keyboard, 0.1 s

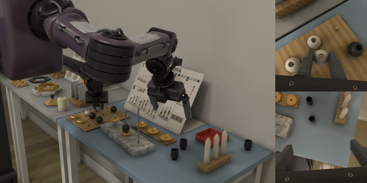R 113 439 1029, 23 90 36, 84 0 -55, 110. L -201 660 1585, -1 80 60, 100 0 1, 28. Base. Camera 709, 0 34 94, 100 0 0

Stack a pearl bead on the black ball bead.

L> d9 r13 s16 e2 x6
